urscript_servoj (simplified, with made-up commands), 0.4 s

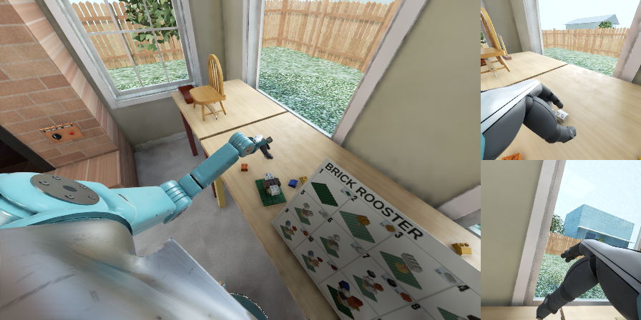R joints 31 13 13 128 -6 -78 41, 571 -393 313, 70 1 -71, 51 -70 50, 96, tips 15 -12 123, 21 106 124, 4 106 125. L joints 34 21 -15 87 14 -54 69, 663 253 86, 41 -50 -76, -77 -64 0, 29, tips 15 -16 124, 15 -77 125, 7 -44 74. Torso joints 251. Base. Head 36 46. Camera 156 47 584, 56 41 -72, 59 -81 0
right: servoj([0.5412, 0.2192, 0.2324, 2.2340, -0.1088, -1.3584, 0.7141])
right: rq_move(0)
right: set_thumb([0.015, -0.012, 0.123])
right: set_index([0.021, 0.106, 0.124])
right: set_middle([0.004, 0.106, 0.125])
left: servoj([0.5953, 0.3653, -0.2584, 1.5146, 0.2403, -0.9460, 1.2101])
left: rq_move(178)
left: set_thumb([0.015, -0.016, 0.124])
left: set_index([0.015, -0.077, 0.125])
left: set_middle([0.007, -0.044, 0.074])
set_torso([0.251])
set_base([0.000, 0.000, 0.0000])
set_head([0.6289, 0.8046])

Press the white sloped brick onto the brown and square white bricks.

left: servoj([0.6260, 0.2027, -0.2219, 1.4069, -0.1482, -0.9997, 1.4933])
left: rq_move(179)
set_base([0.000, 0.000, -0.0001])
